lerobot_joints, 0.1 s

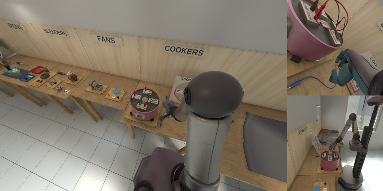R joints -42 30 -20 132 -29 -31 11, 436 205 123, 23 -1 -97, 68 72 15, 14, tips 17 26 107, 17 67 108, 6 44 74, -10 40 66, -21 39 60. Torso joints 696. Base. Camera 9 189 795, 56 28 -78, 45 -89 0
{"j1.pos": -42.2, "j2.pos": 29.8, "j3.pos": -20.2, "j4.pos": 131.9, "j5.pos": -29.2, "j6.pos": -31.2, "j7.pos": 11.4, "grip.pos": 14, "thumb_x.pos": 17.0, "thumb_y.pos": 26.5, "thumb_z.pos": 106.7, "index_x.pos": 17.4, "index_y.pos": 66.9, "index_z.pos": 107.7, "middle_x.pos": 5.9, "middle_y.pos": 43.8, "middle_z.pos": 73.8, "ring_x.pos": -9.7, "ring_y.pos": 40.4, "ring_z.pos": 66.1, "little_x.pos": -20.9, "little_y.pos": 39.4, "little_z.pos": 59.7, "t1.pos": 696.0, "forward.pos": 0.0, "left.pos": 0.0, "turn_left.pos": 0.0}

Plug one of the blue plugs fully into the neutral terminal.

{"j1.pos": -50.0, "j2.pos": 41.7, "j3.pos": -25.0, "j4.pos": 131.7, "j5.pos": -15.8, "j6.pos": -36.3, "j7.pos": 1.1, "grip.pos": 14, "thumb_x.pos": 17.0, "thumb_y.pos": 26.4, "thumb_z.pos": 106.0, "index_x.pos": 17.3, "index_y.pos": 66.7, "index_z.pos": 108.4, "middle_x.pos": 5.8, "middle_y.pos": 43.9, "middle_z.pos": 73.4, "ring_x.pos": -9.7, "ring_y.pos": 40.4, "ring_z.pos": 65.7, "little_x.pos": -20.7, "little_y.pos": 39.4, "little_z.pos": 59.8, "t1.pos": 696.0, "forward.pos": 0.0, "left.pos": -0.1, "turn_left.pos": 0.0}
